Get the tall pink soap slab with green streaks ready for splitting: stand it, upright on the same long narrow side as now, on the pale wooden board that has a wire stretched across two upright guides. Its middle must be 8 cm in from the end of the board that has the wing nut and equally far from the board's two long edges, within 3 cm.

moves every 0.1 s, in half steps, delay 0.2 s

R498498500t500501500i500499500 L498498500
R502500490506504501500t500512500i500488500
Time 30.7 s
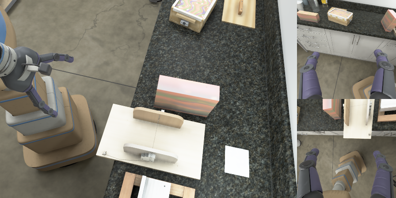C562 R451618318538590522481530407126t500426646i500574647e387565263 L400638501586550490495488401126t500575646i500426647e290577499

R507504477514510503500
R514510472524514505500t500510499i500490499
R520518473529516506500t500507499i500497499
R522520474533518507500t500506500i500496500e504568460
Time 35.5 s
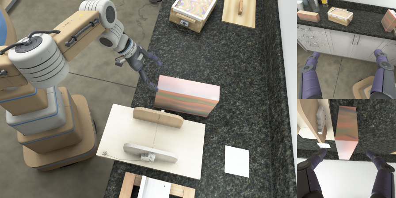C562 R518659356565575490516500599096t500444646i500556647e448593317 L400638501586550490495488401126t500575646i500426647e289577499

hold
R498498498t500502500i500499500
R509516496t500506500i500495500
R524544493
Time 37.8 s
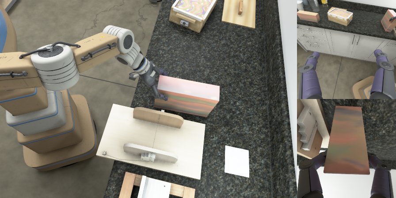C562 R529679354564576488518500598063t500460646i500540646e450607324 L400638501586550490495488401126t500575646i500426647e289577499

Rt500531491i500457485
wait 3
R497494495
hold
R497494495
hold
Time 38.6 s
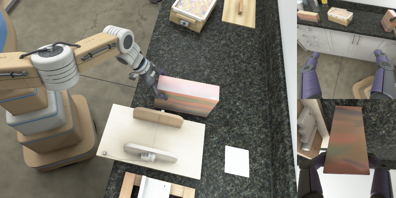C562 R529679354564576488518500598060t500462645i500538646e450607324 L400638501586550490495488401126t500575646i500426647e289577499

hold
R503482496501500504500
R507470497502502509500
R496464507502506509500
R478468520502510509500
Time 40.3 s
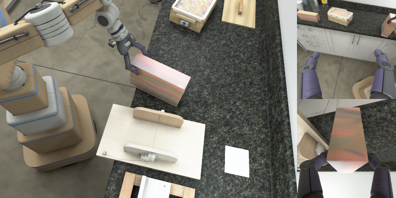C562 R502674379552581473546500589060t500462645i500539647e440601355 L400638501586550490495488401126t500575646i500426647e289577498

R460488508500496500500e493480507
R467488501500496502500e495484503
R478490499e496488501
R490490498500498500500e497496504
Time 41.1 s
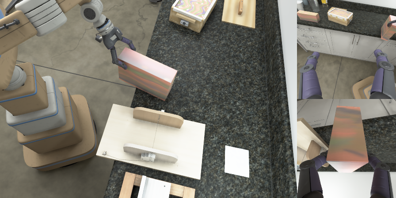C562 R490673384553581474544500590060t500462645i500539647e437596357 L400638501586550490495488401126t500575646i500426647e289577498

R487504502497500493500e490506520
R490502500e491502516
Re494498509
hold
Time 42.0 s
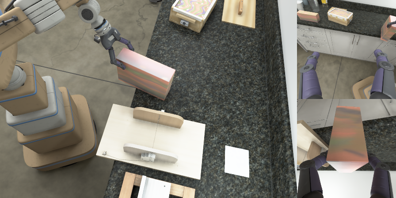C562 R488675385555579473544500590060t500462645i500539647e436596360 L400638501586550490495488401126t500575646i500426647e289577499

R499498496t500526494i500461488
R501498494t500511498i500483497
R502498492t500499500i500501500
Rt500497500i500503500
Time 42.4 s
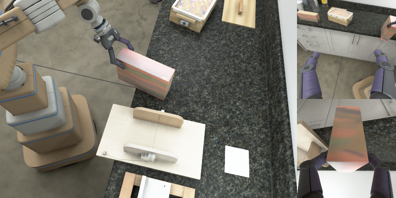C562 R488675385555579473544500590060t500462645i500539647e436597360 L400638501586550490495488401126t500575646i500426647e289577499

Rt500496500i500504500
R499500496t500491500i500508500
hold
Rt500495500i500503500
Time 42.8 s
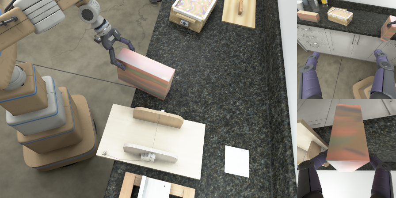C562 R489675385556579473544500590069t500458645i500543647e436597359 L400638501586550490495488401126t500575646i500426647e289577499

hold
Re493492507
hold
R492514500498500498500
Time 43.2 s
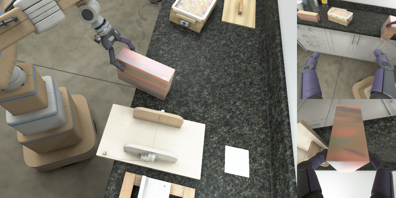C562 R489675385555579473544500590080t500452646i500548647e436597359 L400638501586550490495488401126t500575646i500426647e289577499

R483532503497500495500
R485530503
hold
R496500497
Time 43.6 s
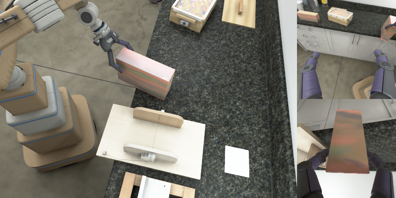C562 R487680386557577472544500590080t500452646i500548647e435598362 L400638501586550490495488401126t500575646i500426647e289577499

hold
Rt500505501i500496500
Rt500507501i500495500
Rt500505500i500495500
Rt500504500i500495500
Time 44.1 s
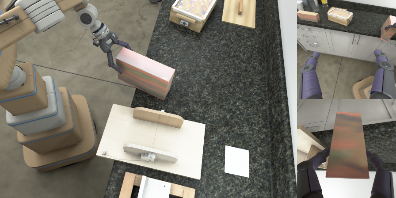C562 R487680386557577472544500590075t500454646i500546647e434599363 L400638501586550490495488401126t500575646i500426647e289577499

Rt500504500i500495500
Rt500504500i500495500
Rt500505500i500501500
Rt500503500i500495500
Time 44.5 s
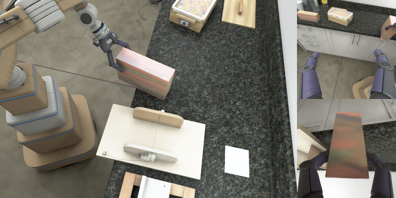C562 R487680386557577472544500590065t500460646i500542647e434599363 L400638501586550490495488401126t500575646i500426647e289577499

Rt500514497i500478496
Rt500524494i500462490
Rt500529491i500456485
Ri500457486
Rt500530491i500455485
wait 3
R501486494503500505500
R500474490504498509500
R490468478504490509500
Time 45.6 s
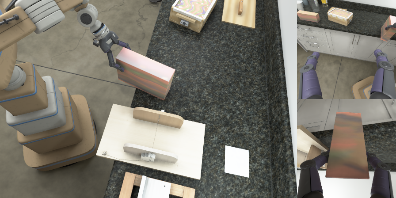C562 R487680386557577472544500590060t500464646i500540646e434599362 L400638501586550490495488401126t500575646i500426647e289577499

R475468464503478507500e520440441
R461472449503468507500e517428426
R457464442503464507500
R463466439500464508500
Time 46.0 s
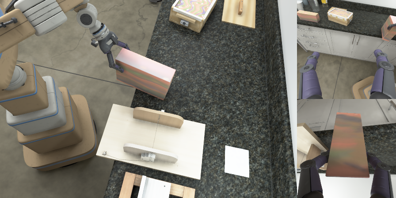C562 R485678382554582479536500593060t500464646i500540647e438592353 L400638501586550490495488401126t500575646i500426647e289577499

R476472438500464508500
R483478435500462508500e516486383
R485476436498462508500e508492381
R482478437499464506500e496494389
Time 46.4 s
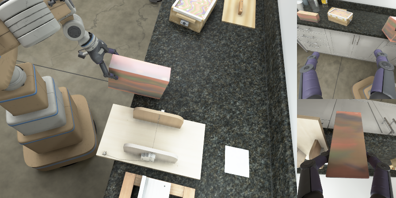C562 R479673370553584495510500599060t500463646i500540647e442581332 L400638501586550490495488401126t500575646i500426647e289577498

R478480440499466506500e487494395
R475480444499470506500e483504403
R476480450499474504500
R479482453499474504500
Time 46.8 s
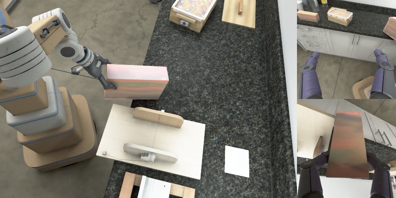C562 R476671357549587508483500599060t500463646i500540647e442580307 L400638501586550490495488401126t500575646i500426647e289577498

R481480453497474505500e474524417
R485478452497474505500e472536419
R490480449497472505500e465532421
R501478443497466505500e456524426
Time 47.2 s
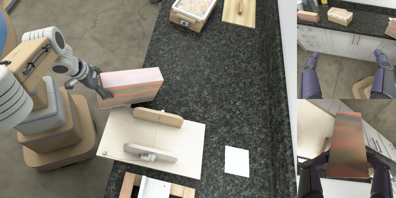C562 R472669347543589517464500593060t500463646i500540647e437584288 L400638501586550490495488401126t500575646i500426647e289577499

R509476445497464504500e458524438
R514480450498466502500e466526454
R514486460498472500500e476520469
R509488477498482498500e487508485
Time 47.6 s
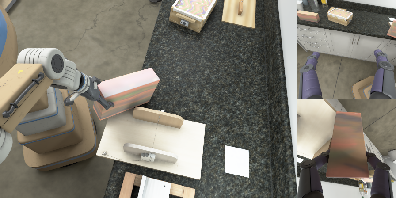C562 R472667337535591524444499583060t500463646i500540647e429591271 L400638500586550490495488401126t500575646i500426647e289577499

Re496500497
hold
R496490499500502500500
hold
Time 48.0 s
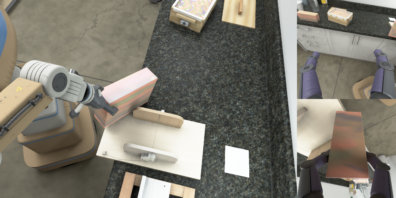C562 R475667331531591528433500574060t500463646i500540647e425594266 L400638500586550490495488401126t500575646i500426647e289577499

hold
R494496489503494495500
R491504476508486491500
R490510461512482490500
R491514453515478489500
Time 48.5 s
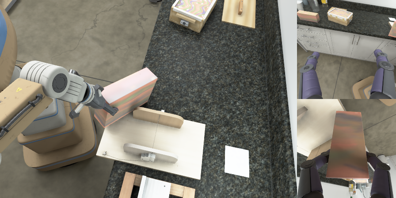C562 R475667331531590530431500573060t500464646i500540647e424595265 L400638501586550490495488401126t500575646i500426647e289577499

R494518448517474487500
R500518449519474488500
R508524453514474491500
R512518460507476495500
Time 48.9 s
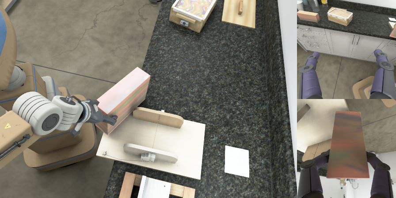C562 R473671323532584544420500560060t500464646i500540647e412607255 L400638501586550490495488401126t500575646i500426647e289577499

R512508474493482505500
R509502486479488512500
R505496497471496514500
R500494502466500516500
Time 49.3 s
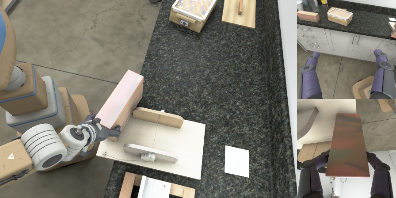C562 R475675315525581553410499544060t500464646i500540647e410610253 L400638500586550490495488401126t500575646i500426647e290577499

R499494504464500515500
R499494504464500515500
R499492506464502515500
R498494508464502515500
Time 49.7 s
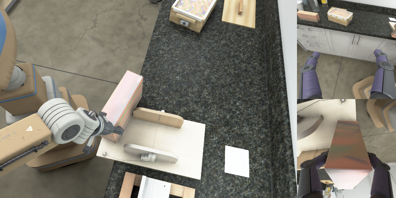C562 R476675314515593534409499541060t500464646i500540647e421601261 L400638501586550490495488401126t500575646i500426647e290577499

R498494508464500515500e556458583
R498494508464500515500e553460590
R498492508464500515500e549466598
R498492510464500515500e545476601
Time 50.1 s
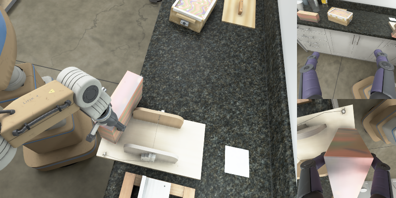C562 R476675314504599510409500542060t500464646i500540647e433593275 L400638500586550490495488401126t500575646i500426647e289577499

R498494510467500514500e535482597
R496496507473500511500e525482587
R497496504482500507500
hold
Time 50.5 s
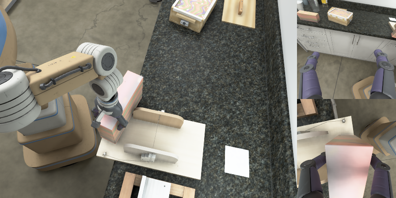C562 R477675315494599487409500542060t500464646i500540647e441587294 L400638501586550490495488401126t500575646i500426647e289577499

hold
hold
R499492504496494501500
R504486509495488503500
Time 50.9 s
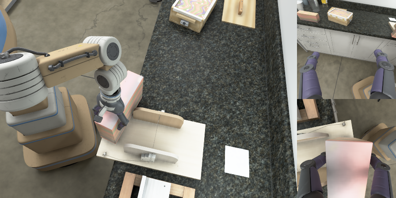C562 R477674315491598480409500542060t500464646i500540647e443586301 L400638501586550490495488401126t500575646i500426647e289577499

R505488507495484503500
R502492502496482501500
R502496498498478500500
R505496497500472502500
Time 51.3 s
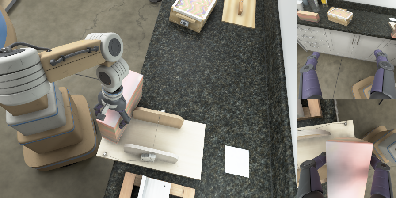C562 R478673316491597478407500536060t500463646i500540647e444585304 L400638501586550490495488401126t500575646i500426647e289577499

R507496495498466502500
R509494496498460502500
R509494498498458502500
R511494498498458500500
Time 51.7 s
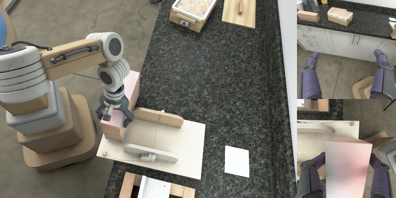C562 R481673316495597476402500520060t500462646i500539647e443584304 L400638501586550490495488401126t500575646i500426647e289577499

R511494496498458500500i500458485
R511494496498456502500
R511494496498456502500
R515494497498456500500
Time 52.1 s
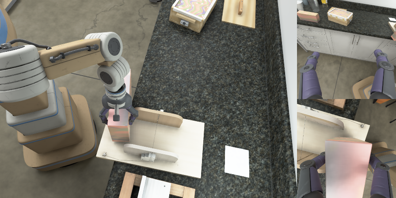C562 R485673316503597476400501493060t500462646i500538647e443584304 L400638501586550490495488401126t500575646i500426647e289577499

R513492495498458500500
R513492495498458500500e501502496
R514492493496458499500e502510490
R516492493496458499500e502514488
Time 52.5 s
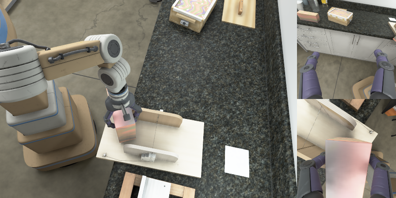C562 R489674316509597478406500465060t500462646i500538647e443583303 L400638501586550490495488401126t500575646i500426647e289577499

R516492491498458500500e501512486
R517492489498458500500e499510484
R517490487498458500500
R515490485498458500500
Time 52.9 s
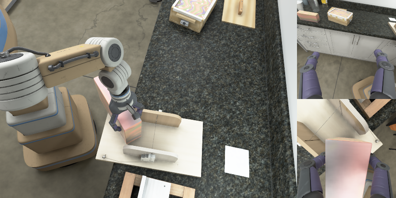C562 R494674316514597481419500441060t500462646i500539647e443586300 L400638501586550490495488401126t500575646i500426647e289577498

R515488485498458498500e497510477
R514488482496458499500e498514479
R512490480496458499500
R512492480498458500500
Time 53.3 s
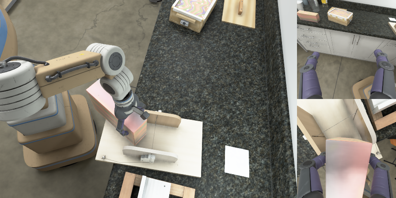C562 R498674314520597486439501421060t500462646i500538647e442587295 L400638501586550490495488401126t500575646i500426647e289577499

R510492482498458500500e496514479
R508492483498458500500e496516479
R505492487496460497500
R502492488496464497500
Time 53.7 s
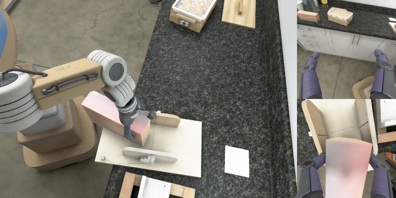C562 R501673312523597492462501407060t500462646i500538647e441590291 L400638501586550490495488401126t500575646i500426647e289577499

R502490490498468500500
R500492490498474502500
R504500493497484504500e510514510
R507508495499492506500
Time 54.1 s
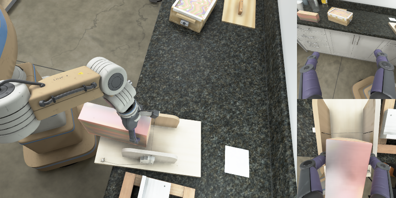C562 R503674310524597497484501401060t500462646i500538647e440591287 L400638501586550490495488401126t500575646i500426647e289577499

R505506497499494506500
hold
hold
hold
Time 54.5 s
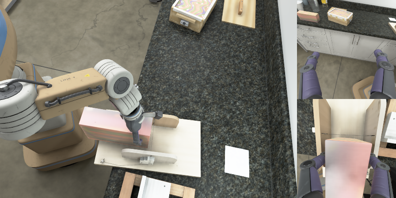C562 R504675310521598498490500401060t500462646i500538647e442593290 L400638501586550490495488401126t500575646i500426647e289577499

R495504493t500524494i500467491
R495502493t500508499i500488499
R495496493500498500500t500499500i500501500
R495492495t500498500i500503500
R495480495t500497500i500506500
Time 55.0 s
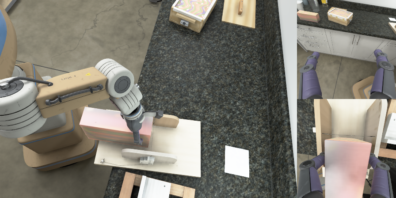C562 R505675310521598498491500400063t500460646i500539647e442593290 L400638501586550490495488401126t500575646i500426647e289577499

R493466496t500485500i500517500
R490444498t500479499i500520500
R487426502t500482499
R489414502t500493499
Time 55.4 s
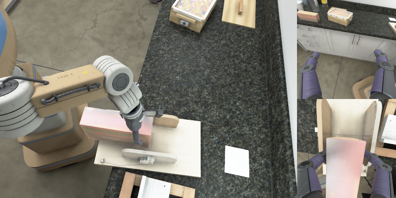C562 R504670309521598498491500400085t500449646i500550647e441591290 L400638501586550490495488401126t500575646i500426647e289577499

R489412502
R490426500t500502501e487454522
R492444500e490462520
R494470499
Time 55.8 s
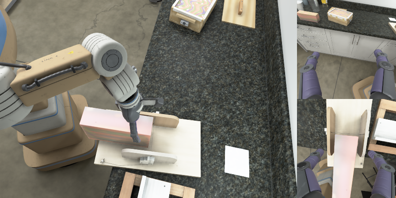C562 R502653310521598499491500400107t500438645i500561647e439583291 L400638501586550490495488401126t500575646i500426647e289577499

hold
R498498498
hold
hold
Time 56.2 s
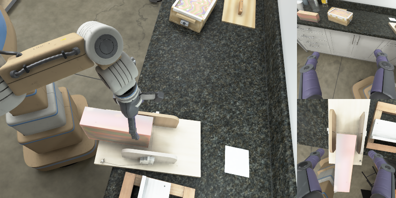C562 R502647310521598498491500400106t500439646i500561647e437578293 L400638501586550490495488401126t500575646i500426647e289577499

hold
hold
hold
hold
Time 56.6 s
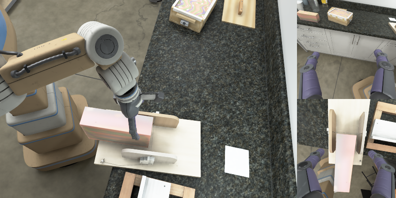C562 R502647310520598498491500400106t500439646i500561647e437578293 L400638501586550490495488401126t500575646i500426647e289577499

hold
hold
hold
hold
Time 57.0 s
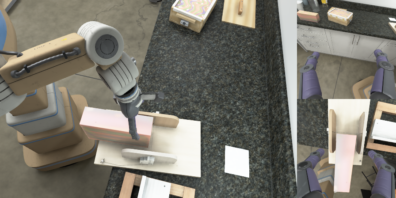C562 R502648310520598498491500400106t500439646i500561647e437578293 L400638501586550490495488401126t500575646i500426647e289577499

done
